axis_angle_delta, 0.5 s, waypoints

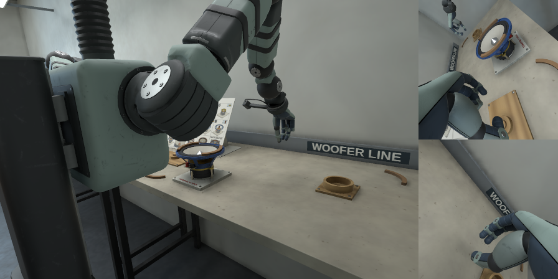R 563 -145 150, 1 0 -100, 100 -3 1, 22, tips 13 22 104, 20 56 106, 6 56 105, -8 34 55. L 412 379 171, 1 0 -100, -34 94 0, 27, tips 13 -12 91, 13 -66 92, 5 -37 62, -9 -34 55. Base. Camera -172 -507 351, 70 67 -23, 68 -73 -7

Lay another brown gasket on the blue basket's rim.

right position: 0.1 -0.1 -0.1; rotation: 0.71 0.60 0.37 0.1; gripper: 2.2; thumb: 0.0 0.0 0.0; index: 0.0 0.0 0.0; middle: 0.0 0.0 0.0; ring: 0.0 0.0 0.0
left position: 0.1 -0.1 0.0; rotation: 0.73 0.69 -0.03 0.1; gripper: 2.7; thumb: 0.0 0.0 0.0; index: 0.0 0.0 0.0; middle: 0.0 0.0 0.0; ring: 0.0 0.0 0.0
base: 6.2 -4.8 0.0
